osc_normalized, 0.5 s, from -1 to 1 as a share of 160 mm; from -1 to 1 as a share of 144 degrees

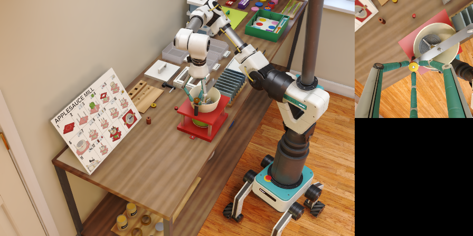R 413 -327 1002, -1 0 -100, -70 71 0, 32, tips 0 -22 200, 19 11 199, -21 11 200. Base. Camera 1375 553 2119, -50 -53 -69, -73 69 0

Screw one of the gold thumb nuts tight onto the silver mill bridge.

[-0.003, 0.004, -0.005, 0.000, -0.001, 0.441, 0.63, 0.000, -0.012, 0.001, 0.010, 0.000, 0.001, 0.000, 0.000, 0.000, 0.000, 0.000, 0.000]
